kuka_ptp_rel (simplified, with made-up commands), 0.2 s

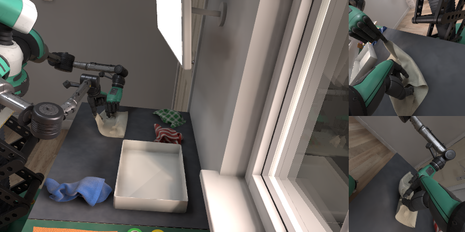R joints 86 29 -82 112 78 -58 -9, 416 86 94, 10 1 -99, 4 100 1, 0, tips 15 39 124, 17 53 125, 7 45 64, -11 43 57, -22 41 52. L joints 48 54 -37 94 95 -89 -83, 473 242 16, 8 2 -100, 31 95 5, 16, tips 15 -25 125, 15 -68 126, 6 -44 74, -10 -40 66, -22 -38 60. Torso joints 186. Base. Camera 621 -1323 808, 10 89 -44, 99 -5 13

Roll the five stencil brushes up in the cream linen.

R: PTP_REL {A1 0.01, A2 -0.03, A3 -0.01, A4 0.02, A5 -0.03, A6 -0.01, A7 0.05}
L: PTP_REL {A1 -0.05, A2 -0.02, A3 -0.01, A4 0.18, A5 -0.03, A6 0.07, A7 0.16}
L: GRIP(3.5)
L: SET_thumb({thumb_x 0.1, thumb_y -9.1, thumb_z -2.0})
L: SET_index({index_x 1.2, index_y 8.4, index_z -1.9})
L: SET_middle({middle_x 0.1, middle_y 0.0, middle_z -3.1})
L: SET_ring({ring_x 0.0, ring_y 0.1, ring_z -3.2})
L: SET_little({little_x 0.8, little_y -1.0, little_z -2.0})
